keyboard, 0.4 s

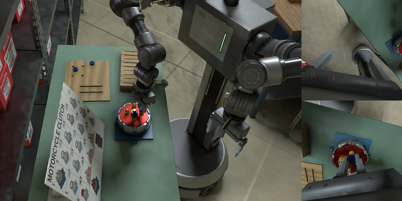R 60 1031 879, 0 100 0, 49 0 -87, 22. L 323 858 609, 0 100 0, -62 0 78, 110. Camera 1151, 7 74 67, 100 -9 0

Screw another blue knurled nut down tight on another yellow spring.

R> s1 e24 x11
